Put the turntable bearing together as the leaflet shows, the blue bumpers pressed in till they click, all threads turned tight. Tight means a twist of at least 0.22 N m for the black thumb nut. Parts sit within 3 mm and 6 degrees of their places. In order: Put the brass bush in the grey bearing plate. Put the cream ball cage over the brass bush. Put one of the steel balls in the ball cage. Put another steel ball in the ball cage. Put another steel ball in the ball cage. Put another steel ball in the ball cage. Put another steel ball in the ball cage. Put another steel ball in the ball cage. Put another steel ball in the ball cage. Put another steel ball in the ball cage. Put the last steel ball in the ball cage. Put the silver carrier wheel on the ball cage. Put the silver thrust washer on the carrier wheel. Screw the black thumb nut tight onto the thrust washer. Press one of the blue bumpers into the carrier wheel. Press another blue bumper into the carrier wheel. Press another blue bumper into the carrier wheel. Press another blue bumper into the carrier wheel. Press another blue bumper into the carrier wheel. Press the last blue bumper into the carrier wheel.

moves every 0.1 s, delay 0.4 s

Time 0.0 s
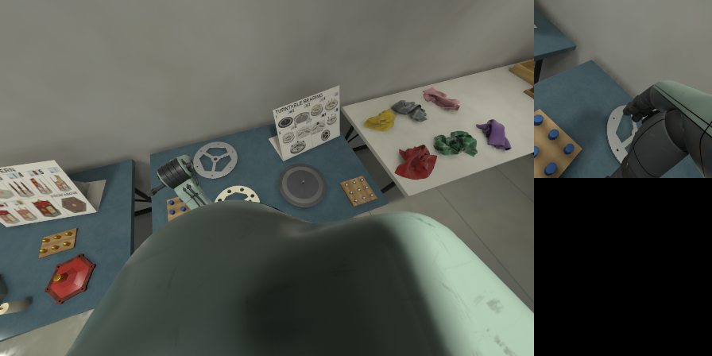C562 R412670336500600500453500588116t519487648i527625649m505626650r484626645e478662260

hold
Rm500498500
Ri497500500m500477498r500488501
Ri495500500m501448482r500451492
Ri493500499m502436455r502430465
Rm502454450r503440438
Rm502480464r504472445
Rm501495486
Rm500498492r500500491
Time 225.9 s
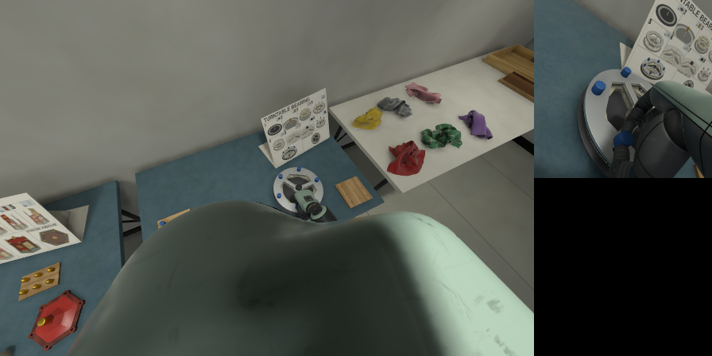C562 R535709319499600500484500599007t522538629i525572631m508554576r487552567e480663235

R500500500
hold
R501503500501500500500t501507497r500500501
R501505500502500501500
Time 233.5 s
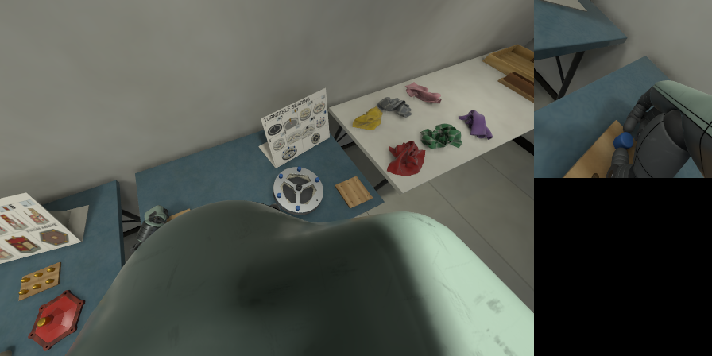C562 R370722302500600500437500578015t522533628i523580631m508553589r487548580e473662251

hold
Ri501495500
Rt500500501i501495500
Rt500497500i500499500
Rt501503498i501495497m500500499r500500498
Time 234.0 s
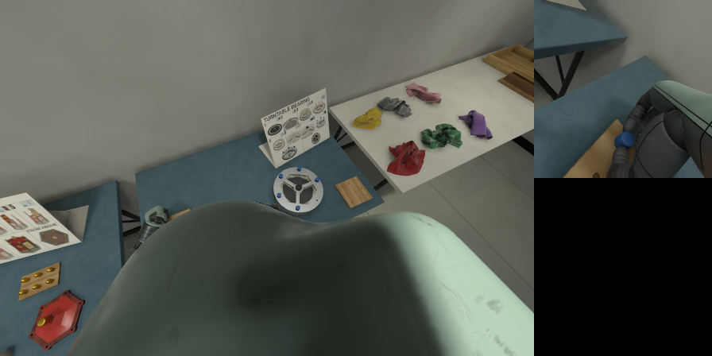C562 R370722302500600500437500578011t522535628i523577631m508553589r487548580e473662251

Rt501511495i501490495m500500496r500500496
R500499500t502516493i503487493
R500490500t501514494m500500496r500500496
R502480501500501500500t502515494i503485493m500500496r500500497
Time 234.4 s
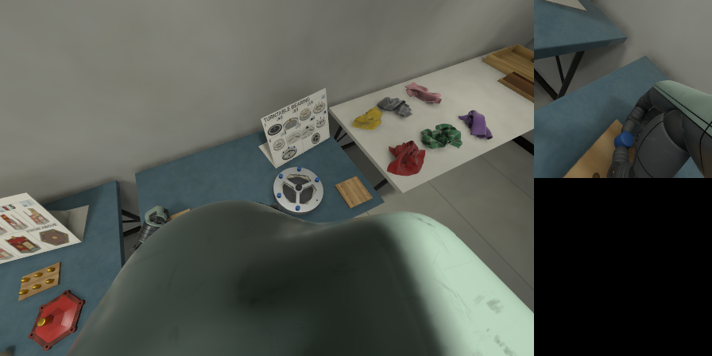C562 R370722302500600500437500578010t522535629i524574631m508553589r487548580e473662251

R512477507500502500500m500500496r500500497
R523481514500504500500m500500496r500501497
R534488520500506500500t502515493m500500496r500501497
R541494525500507499500
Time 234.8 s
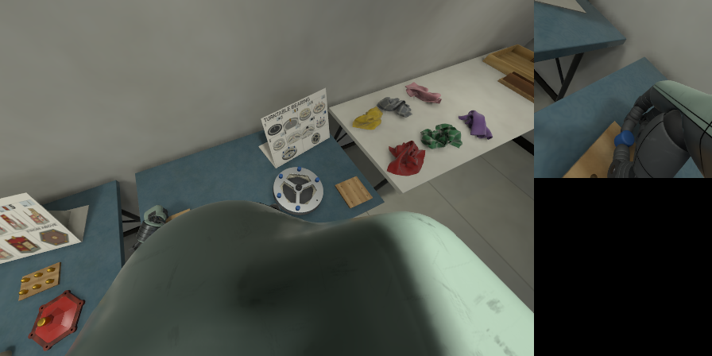C562 R370719302499600500437500578006t522538628i526573630m508553584r487548575e474662251

R544497527500507499500m500500497r500501497
R544497526500507499500
R545497526500508499500m500501498r500501498
R545497527500508500500r500502498
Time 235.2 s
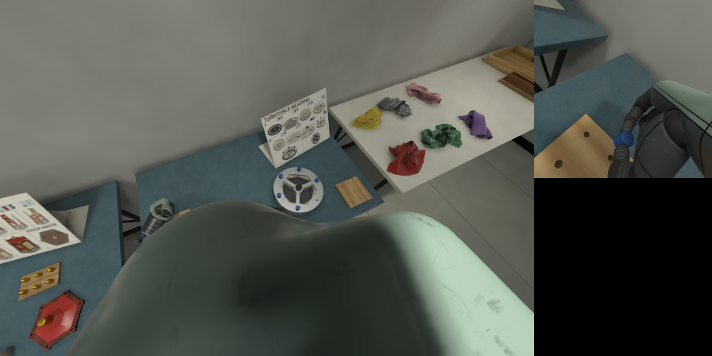C562 R382712309499600500443499582006t522538628i525572631m508553579r487549571e479663250

R544497527501507500500
R544497527501507499500
R544498526500508499500
R544498526500508499500
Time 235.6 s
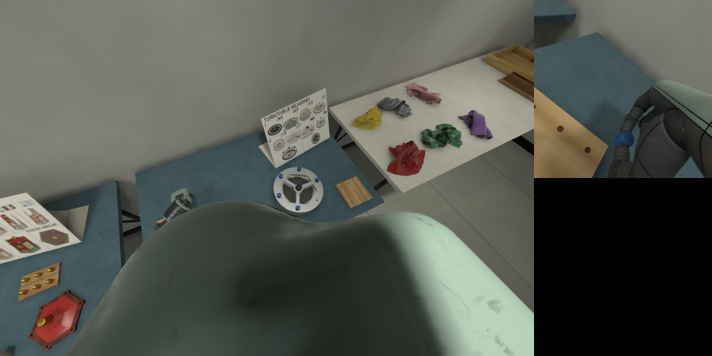C562 R402710321499600499452500588006t522538628i525572631m508553577r487551568e488664247

R545497527501508499500
R544497527501508499500
R544497527500508499500
R544497527500508499500
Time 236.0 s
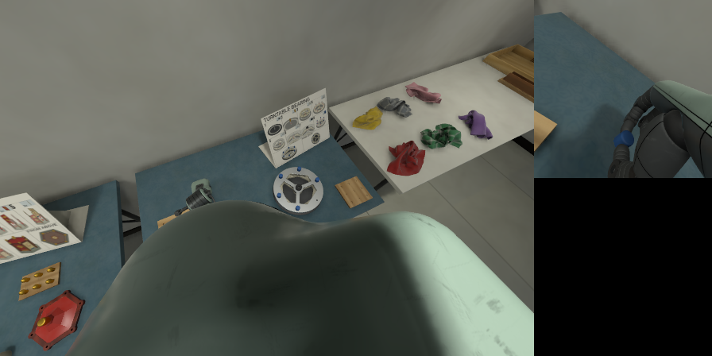C562 R421709333499600499463500593007t522538628i525572631m508554576r487552567e493664243

R545497525501507499500
R546497523501507498500
R548497516501508499500
R550499508500508499500
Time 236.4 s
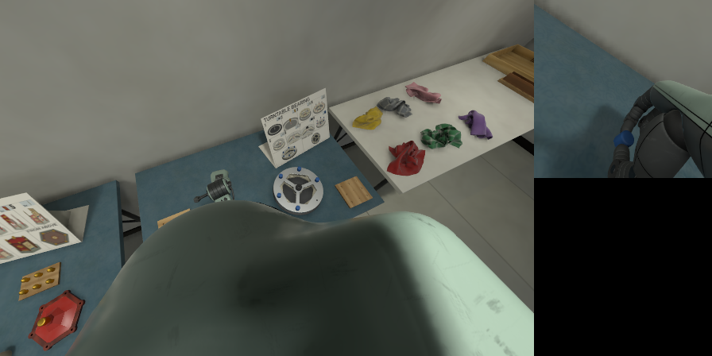C562 R441707345498600499474501597007t522538628i525572631m508554576r487552567e493664241

R551500498500508499500
R550500491500508499500
R550500488501508498500
R550500487500508498500
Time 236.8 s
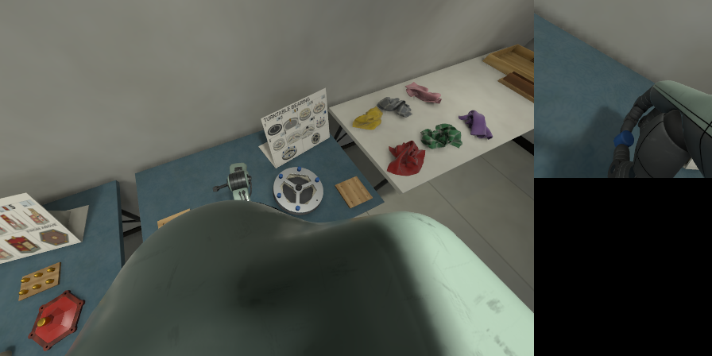C562 R463706353499600500485500599007t522538628i525572631m508554576r487552567e492664242

R550500487500508499500t503515493
R550501488500508499500
R550501488500508499500
R550500487499507499500
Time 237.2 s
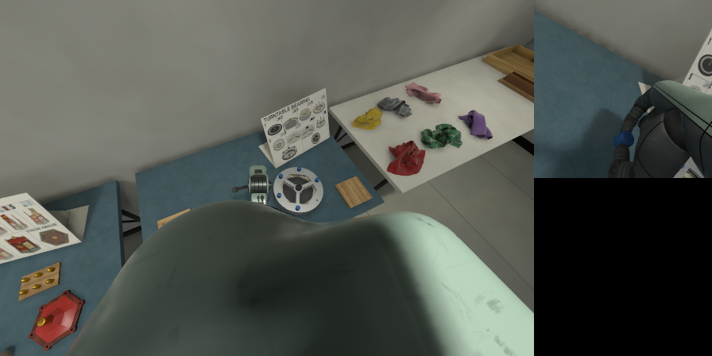C562 R485706349499600500497500600007t522538628i525572631m508554576r487552567e491664235

R550500487499507499500
R550500488500508499500
R550501488500508498500
R550501488499508498500
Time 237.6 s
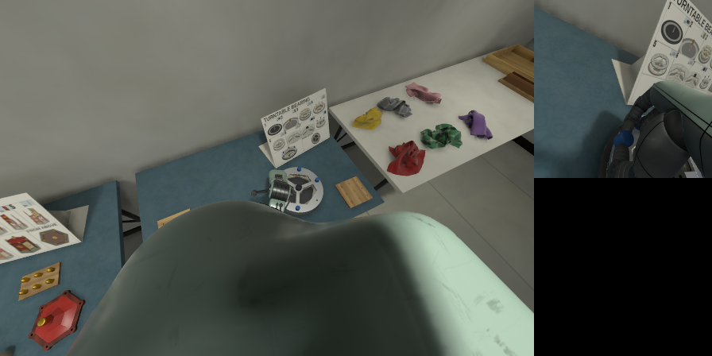C562 R508706344499600500509500600007t523538628i525572631m508554576r487552567e488663231

R550500488499508499500
R551500488499507499500
R551500488499507499500
R548501489499507499500
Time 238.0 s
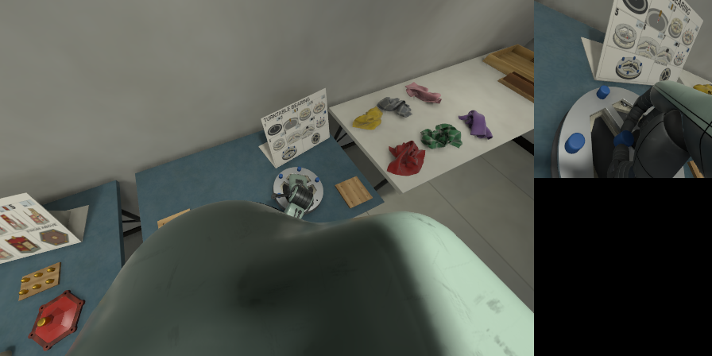C562 R530706338499600501520500598007t523538628i525572631m508554576r487552567e485663234

R536506491500506499500
R523510494500504499500
R511507498
R503503500
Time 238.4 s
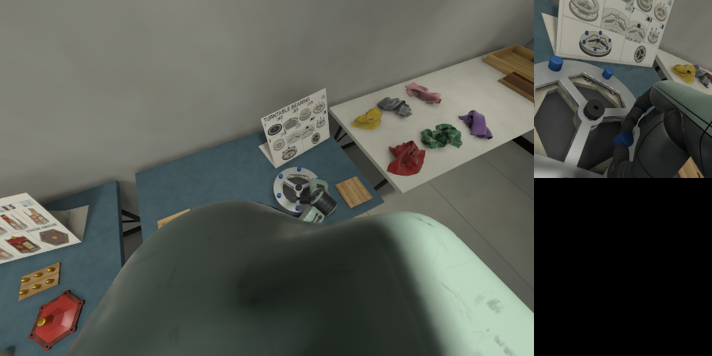C562 R553706332499600500531500595007t523538628i525572631m508554576r487552567e488664241

hold
hold
hold
R499502499501500499500
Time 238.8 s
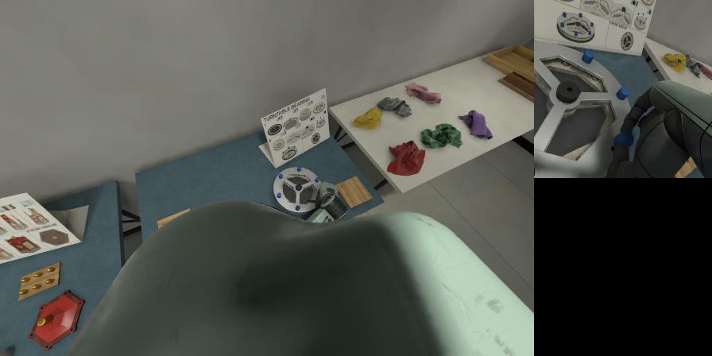C562 R561709330499600500535500594007t523538628i525572631m508554576r487552567e491664245

R499504498502500498500t504515493
R500505499
R500505500501500500500
R500506500
R500506500
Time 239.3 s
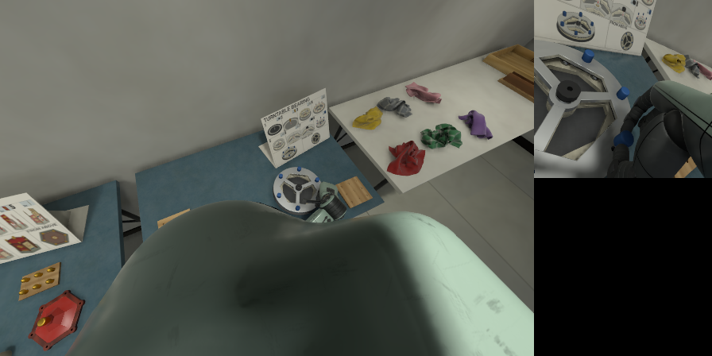C562 R561710330500600501535499594007t523538628i525572631m508554576r487552567e490664244

R500505500
R500507500
R500510500
R500512500
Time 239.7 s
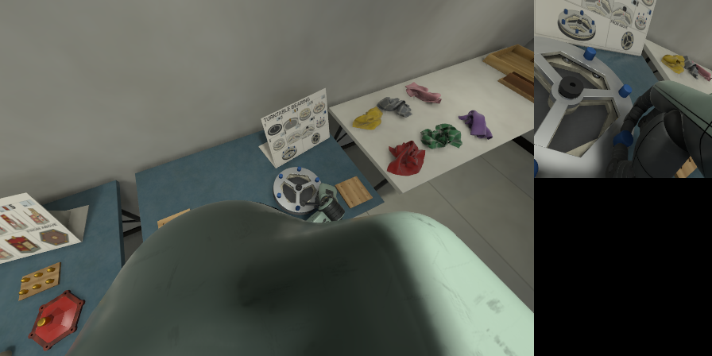C562 R561712330501600502535497593007t525538628i525572631m508554576r487552567e489664243

R499513499t499515494
R498514500
R498509500
R498510499
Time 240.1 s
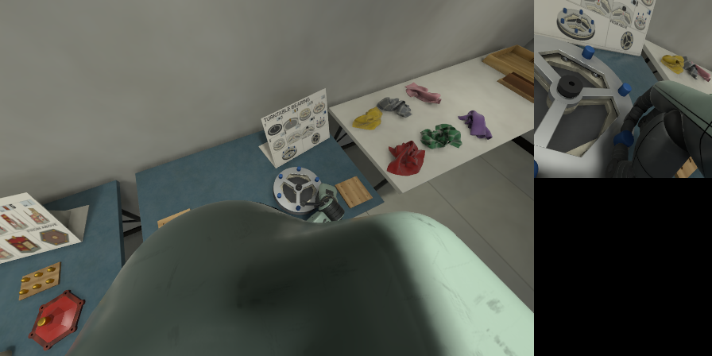C562 R562713331501600503535496593007t525537628i525572630m508554576r487552567e490664244

R498510499
hold
hold
hold
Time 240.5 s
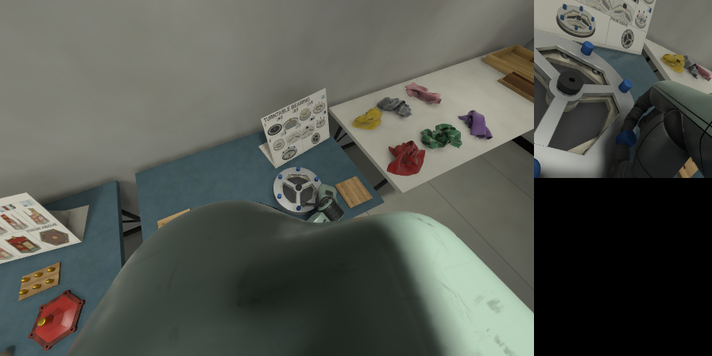C562 R562715331501600503536496593006t523538627i525572629m508554576r487552567e490664244

hold
R497511498
R497512498
R498513499
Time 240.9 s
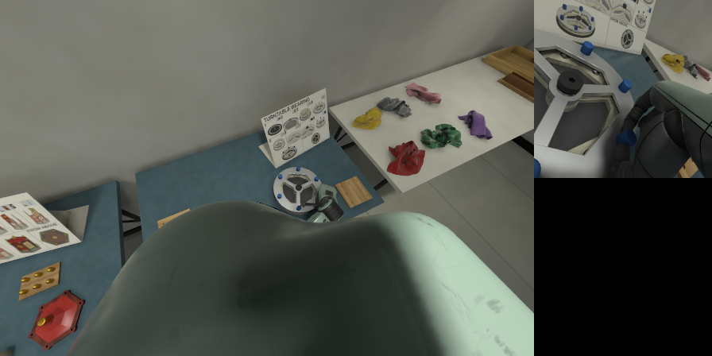C562 R562715331502600504536496593006t523538627i526572629m508554576r487552567e490664244

hold
R497513498
hold
hold
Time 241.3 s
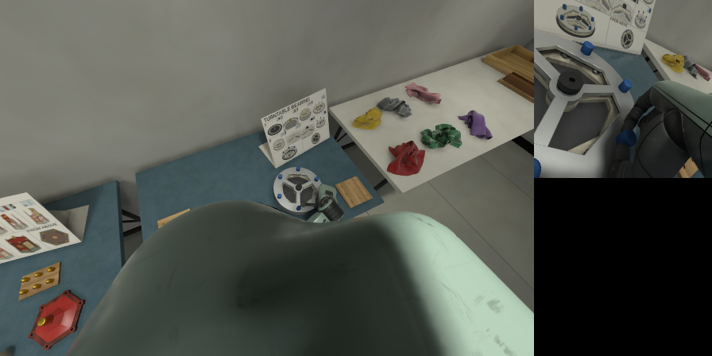C562 R562715331502600504536496593006t523538627i525572629m508554576r487552567e490664244

hold
R498504499
R499495500499500500500
R500486501
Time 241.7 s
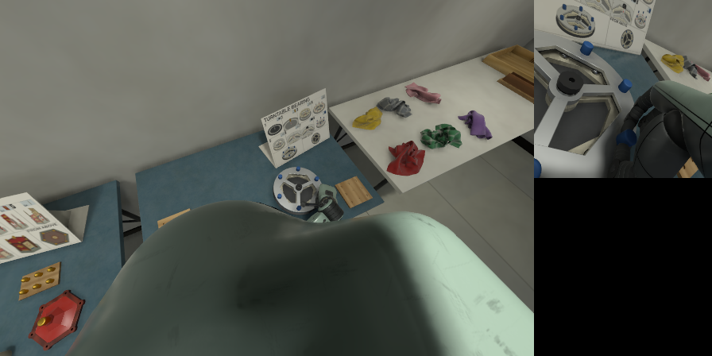C562 R562715331502600504536496593006t523538626i526572629m508554576r487552567e490664244

R501481501
R501488500
hold
R500500501
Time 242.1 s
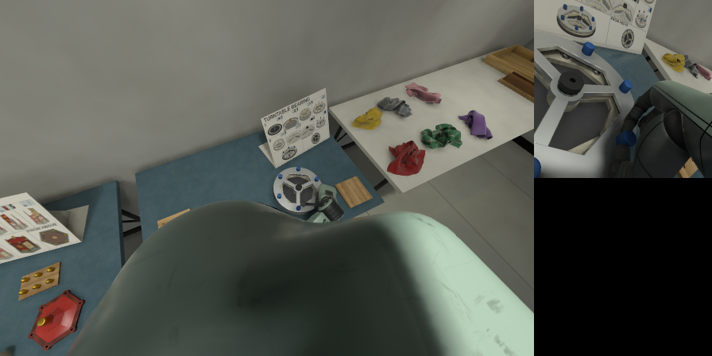C562 R562714330501600503536497593006t522538628i525572630m508554576r487552567e489664243

hold
hold
R499502499500500499500
R498504499499500498500
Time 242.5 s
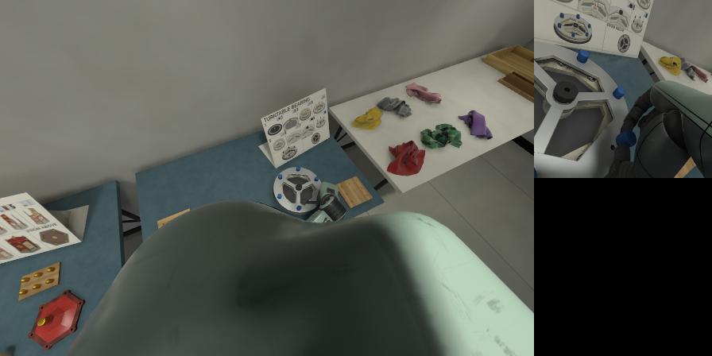C562 R562709331502600503536496593006t522538627i526572630m508554576r487552567e490664244

R498505499499500497500
R499505499
R499506499
R499506500
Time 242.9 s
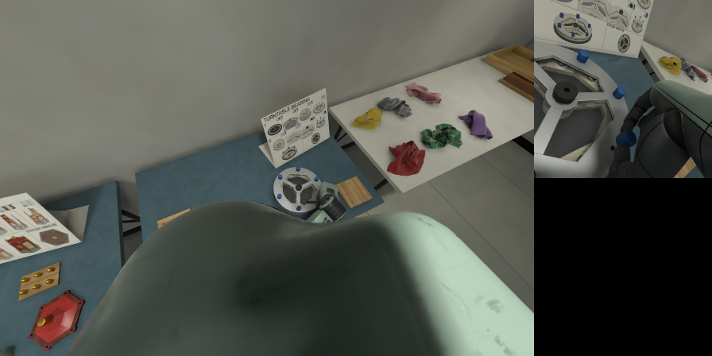C562 R562709331502600503536496593006t522538627i526572630m508554576r487552567e490664244

R500506500
R500506500
R499506499
R499506498
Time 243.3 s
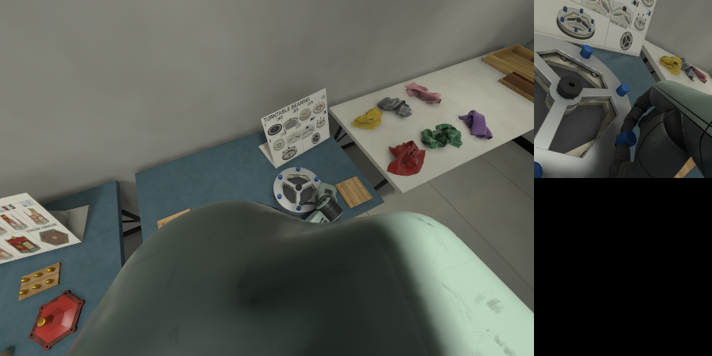C562 R562712330505600502536496593006t522538627i526572630m508554576r487552567e489664242

R499508498
R499510499499500500500
R499512499
R498512499
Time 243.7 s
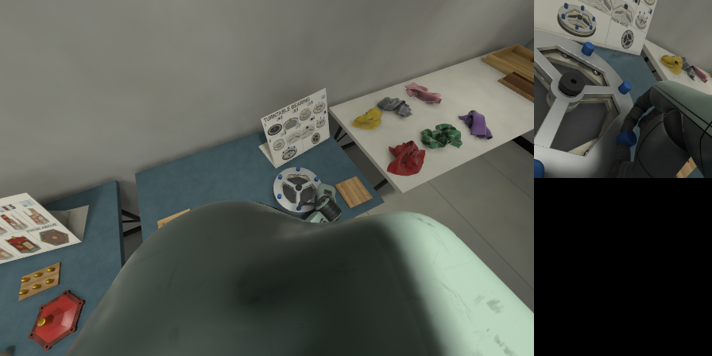C562 R562714331505600502536496593006t522538627i526572630m508554576r487552567e488664242

R498513498
hold
R500500501500500500500 B500500500
hold
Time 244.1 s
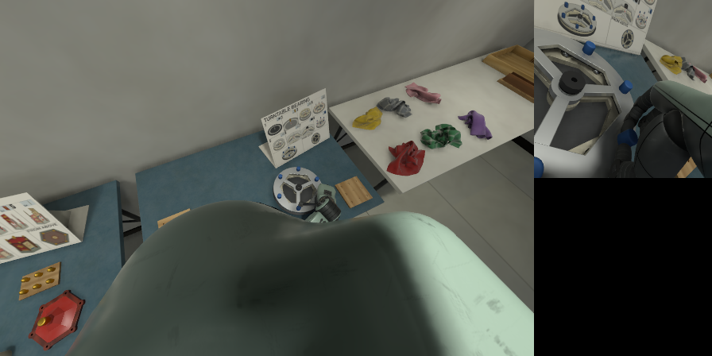C562 R562714331505600503536496593005t521539626i526572629m508554576r487552567e489664243

R501503501
hold
hold
hold
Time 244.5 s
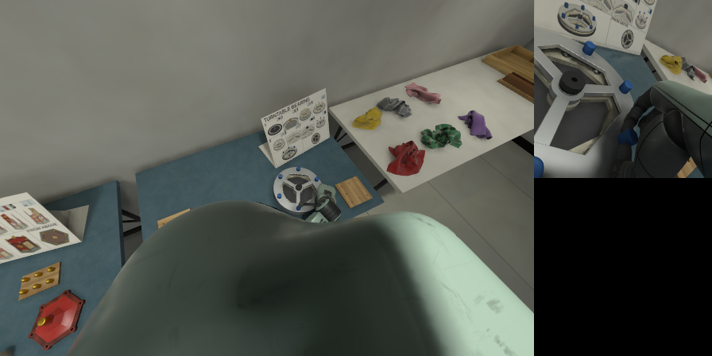C562 R562714331505600503536495593005t521539626i526572630m508554576r487552567e489664243

hold
R500498500
R499493500
R500490500
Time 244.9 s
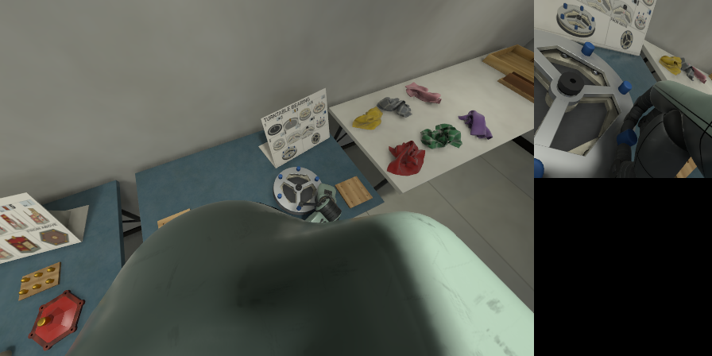C562 R562714331505600503536495593005t521539626i526572630m508554576r487552567e489664243

R500491500
R500495500
R500498500
hold
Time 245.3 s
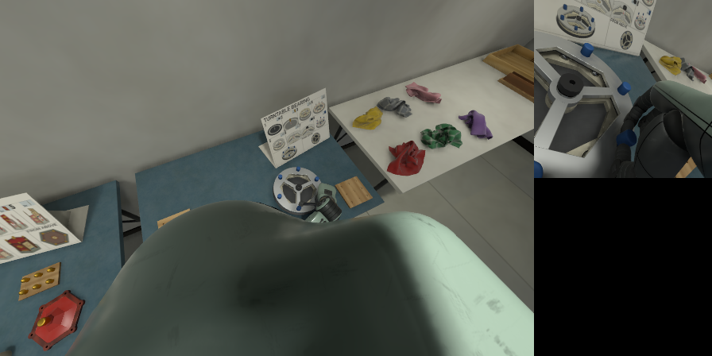C562 R562712331505600503536495593006t521539627i526572631m508554576r487552567e488664242

hold
hold
R500502499499500500500
R499504498498500500500
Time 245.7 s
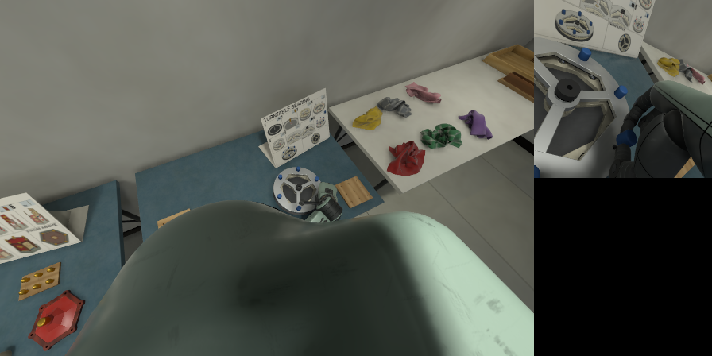C562 R562710331505600503536495593006t521539627i526572631m508554576r487552567e489664242

R499505499498500500500
R499506499
R499505500
R500505500
R500506500
